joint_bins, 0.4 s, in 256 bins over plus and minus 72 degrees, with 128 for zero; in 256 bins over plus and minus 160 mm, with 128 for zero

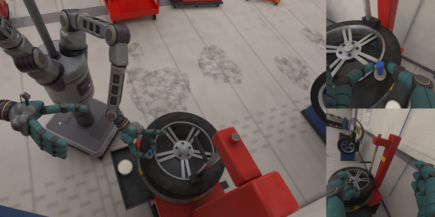R joints 58 -14 1 134 89 65 -64, 544 -478 824, 96 24 -16, 28 -91 30, 202, tips 0 -119 232, 37 116 235, 0 116 235, -37 116 235. L joints -24 71 10 97 43 -49 45, 818 -262 310, 79 -15 -60, -19 -98 0, 37, tips 0 34 232, 37 -159 212, 0 -31 235, -37 -165 206. Torso joints 231. Camera 976 -725 1685, -13 50 -86, 91 40 10

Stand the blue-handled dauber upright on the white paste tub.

128 128 128 128 128 128 128 255 128 128 128 128 128 128 128 128 128 128 128 128 128 128 128 128 128 128 128 26 128 119 128 128 129 129 128 137 128 128 128 128 128
